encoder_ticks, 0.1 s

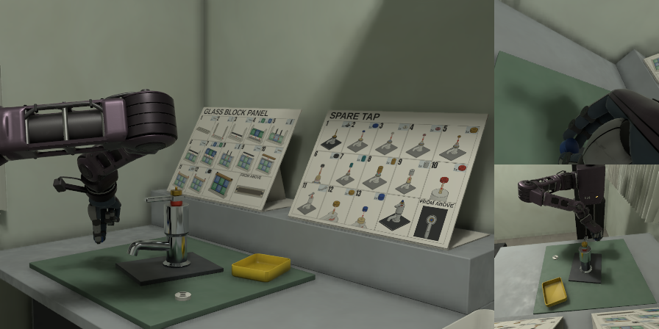R joints 101 40 -116 129 55 -42 50, 402 -11 898, 0 0 -100, 56 83 0, 11, tips 13 27 104, 20 50 106, 5 51 105, -8 36 47, -18 35 43. Torso joints 622. Camera -186 -1143 1202, 67 74 -11, 74 -67 1
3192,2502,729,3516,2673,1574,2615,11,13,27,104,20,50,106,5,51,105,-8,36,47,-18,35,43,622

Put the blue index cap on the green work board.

3112,2489,709,3491,2583,1604,2608,0,14,36,101,19,44,104,6,47,104,-8,36,47,-18,35,43,622
